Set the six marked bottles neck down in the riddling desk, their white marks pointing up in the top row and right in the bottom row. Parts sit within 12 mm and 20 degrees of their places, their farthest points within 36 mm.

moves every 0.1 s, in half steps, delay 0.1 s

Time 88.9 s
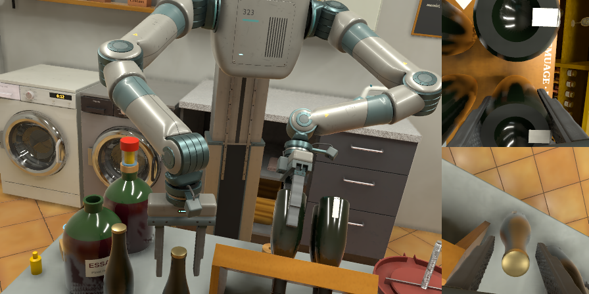C522 R489641416500600500401500487065e445549485 L550629447487575435502434425069e638554509

R501498504500500500460
R501496504500500500460
R501496504500500500490
R501496504500500500490
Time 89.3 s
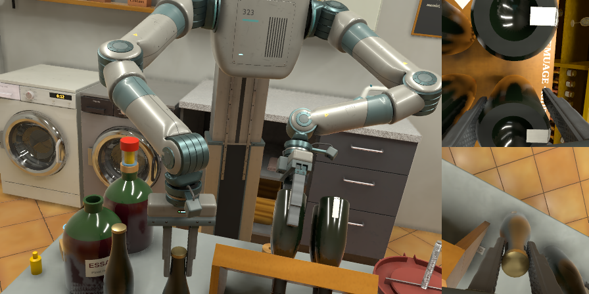C522 R489641416500600500401500487034e445549485 L550629447487575435502434425085e638554509

R501490504500500500490 L504492509
R501480504 L505482515498500500500
R501458504 L507466527
R501428504 L510452541
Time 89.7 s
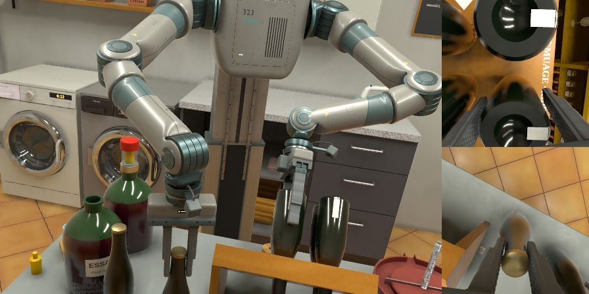C522 R489641416500600500401500486034e445549485 L550628448487574435502434425085e639553509

R504390501 L511434559
R505354503 L513422573
R505340503 L516418576498502502500e534462506
R503336504 L519422572496506503500e541462511
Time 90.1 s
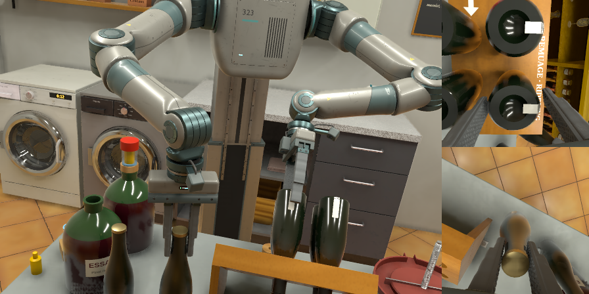C522 R489625416500600500401500487034e441542485 L552617457487574434502434425085e643550510

R502342502 L519432560493512505500e548468520
R502344502 L517446550491516508500e560478530
R503346504500500498500 L519458537488522510500e569486542
R505348507 L518466529486526513500e577488551
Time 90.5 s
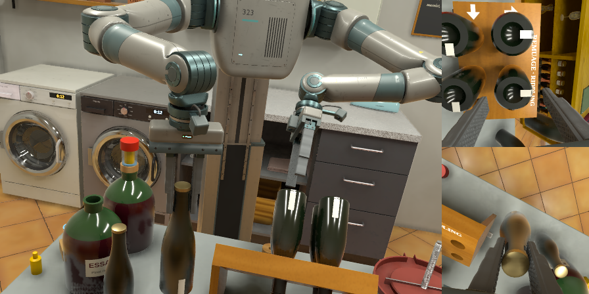C522 R489600416500600501401500487034e437529484 L555606467480571432499431428085e651544513

R510358519501500492500 L519472525484530513500
R514374532501500486500 L521474525484530513500
R521396547502500475500 L523474524482532513500
R524418563502500467500 L525474526482532513500
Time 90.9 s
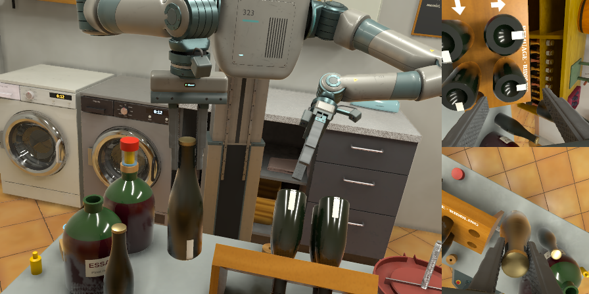C522 R491579419505600501401505486034e434519485 L558602470463563431493424435085e664543523

R530436576505500460500 L525472526482532512500
R536448585506500454500 L527470525482530512500
R539456590507498450500 L527468527480530512500
R541460588507500450500 L529468527480530512500
